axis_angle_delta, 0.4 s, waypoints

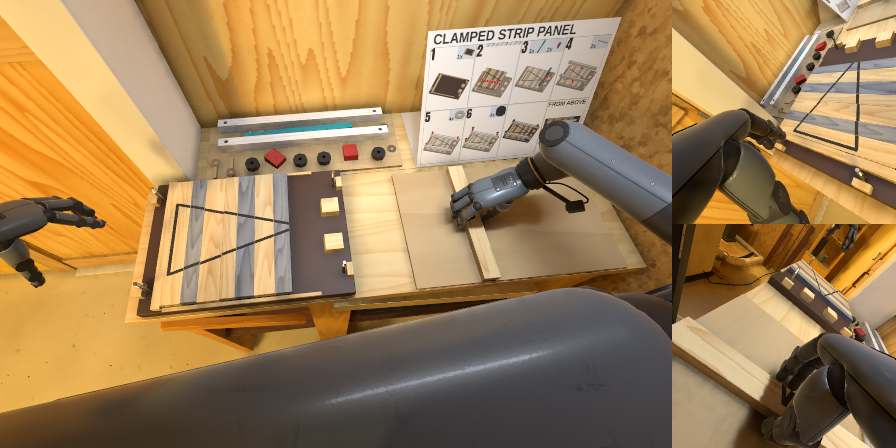R 381 -390 30, -1 5 -100, 10 99 5, 44, tips 17 17 124, 26 77 125, 6 77 125, -15 77 121. L 401 378 188, 1 0 -100, -78 62 -1, 96, tips 17 13 122, 29 -106 123, 6 -107 125, -18 -107 121. Base. Head -12 63. Camera 112 -13 675, 44 -9 -89, -21 -98 0

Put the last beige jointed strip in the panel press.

right position: 0.0 0.0 0.0; rotation: -0.50 -0.85 -0.19 0.2; gripper: 3.1; thumb: 0.0 0.7 0.0; index: -0.1 -0.8 0.0; middle: 0.0 -0.6 0.0; ring: 0.1 -0.7 0.0
left position: 0.0 0.0 0.0
base: 0.0 0.0 0.0
head: -0.1 -0.2
